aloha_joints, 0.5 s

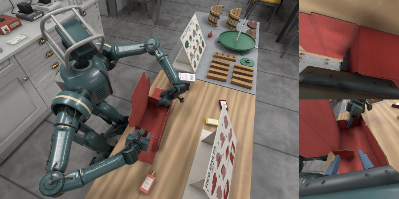R joints 45 77 -52 118 -50 53 -64, 382 -180 855, 8 85 -52, 100 -9 -1, 56. L joints 105 11 -126 72 -40 90 39, 423 82 803, -55 6 -83, -11 -99 0, 2. Torso joints 249. Base. Camera 508 -668 1706, -12 65 -75, 98 19 0
[1.839, 0.187, -2.202, 1.263, -0.704, 1.579, 0.680, 0.02, 0.789, 1.342, -0.913, 2.066, -0.879, 0.931, -1.120, 0.51, 0.249, 0.000, 0.000, 0.000]

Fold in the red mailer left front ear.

[1.832, 0.183, -2.202, 1.253, -0.698, 1.589, 0.676, 0.00, 1.256, 0.997, -1.043, 1.721, -1.274, 1.422, -0.776, 0.54, 0.247, 0.000, 0.000, 0.000]
